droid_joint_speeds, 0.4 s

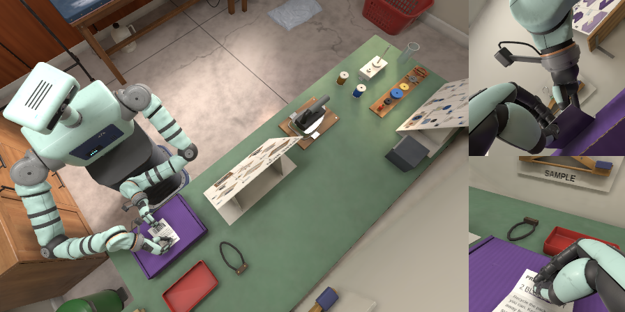R joints 57 39 -39 104 62 -74 94, 579 -31 79, 1 58 -82, 100 -1 1, 0, tips 12 34 104, 17 42 105, 4 39 103. L joints 62 18 -79 109 -1 -129 133, 497 -36 95, 87 2 -50, -50 -4 -87, 0, tips 13 -35 100, 17 -45 102, 4 -48 103. Torso joints 180. Base. Camera 802 185 1078, -30 20 -93, 65 76 -5

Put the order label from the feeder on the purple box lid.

[0.00, 0.00, 0.00, -0.01, 0.00, 0.00, 0.00, 0.99, 0.000, 0.000, 0.000, 0.000, 0.000, 0.000, 0.000, 0.000, 0.000, 0.00, 0.00, 0.00, 0.00, 0.00, 0.00, 0.00, 0.65, -0.005, 0.070, 0.023, 0.002, -0.042, 0.015, 0.000, -0.024, 0.006, 0.000, 0.000, 0.000, 0.000]
